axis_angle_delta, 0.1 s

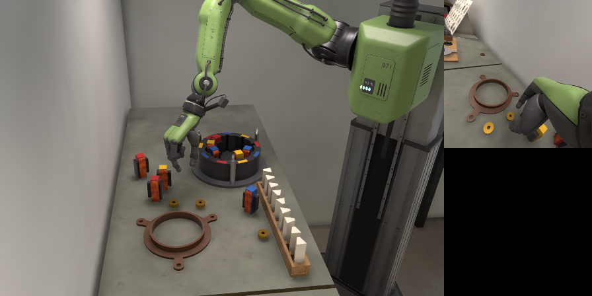R 529 -309 119, 4 21 -98, 99 -13 1, 17, tips 15 25 124, 15 69 125, 7 44 74, -10 40 66. Base. Camera 1153 406 725, -63 -59 -50, -69 72 2

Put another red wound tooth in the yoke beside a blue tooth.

position: -0.3 -0.1 0.2; rotation: 0.22 -0.94 -0.25 0.2; gripper: 1.7; thumb: 0.0 0.0 0.0; index: 0.0 0.0 0.0; middle: 0.0 0.0 0.0; ring: 0.0 0.0 -0.1
base: -0.1 0.0 -0.1
